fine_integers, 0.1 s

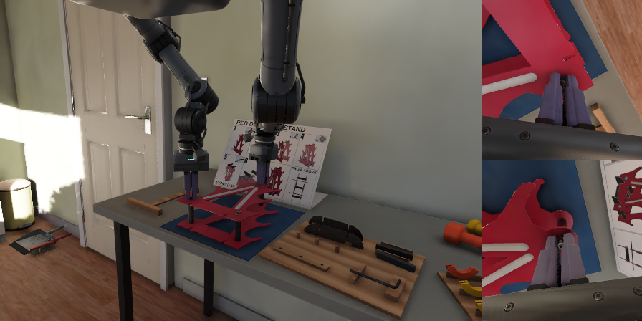R 460 -9 95, -1 0 -100, 99 -14 -1, 8. L 209 84 96, 0 0 -100, -72 70 0, 7. Base. Camera -415 -477 400, 82 52 -24, 54 -84 4
46046,-858,9532,-23714,-20547,73,811,20907,8397,9625,-12209,28905,-26,738,0,0,0

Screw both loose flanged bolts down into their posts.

46141,-655,9532,-23714,-20547,73,2011,20803,8487,9626,-12335,28851,-26,2038,3,-1,0
